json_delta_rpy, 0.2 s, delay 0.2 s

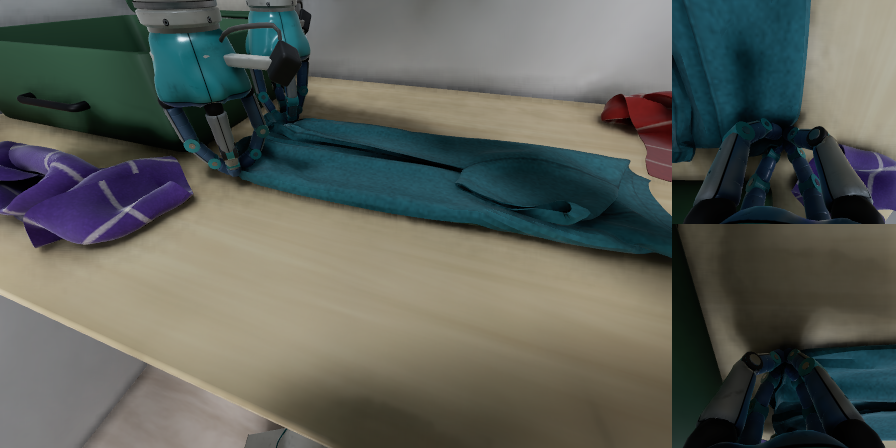R 559 10 817, 1 0 -100, -95 -31 -1, 3, tips 0 -7 124, 7 0 126, 0 10 123, -8 0 125. L 426 75 814, 0 0 -100, -95 -32 0, 0, tips 0 7 123, 12 0 119, 0 -5 124, -4 0 123. Base. Head -8 45. Camera 158 -12 966, 70 -10 -71, -14 -99 0

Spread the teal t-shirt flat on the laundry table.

{"right": {"position": {"x": -0.6, "y": -0.1, "z": 2.4}, "grip": 0.00}, "left": {"position": {"x": -0.1, "y": -0.2, "z": 2.8}}}
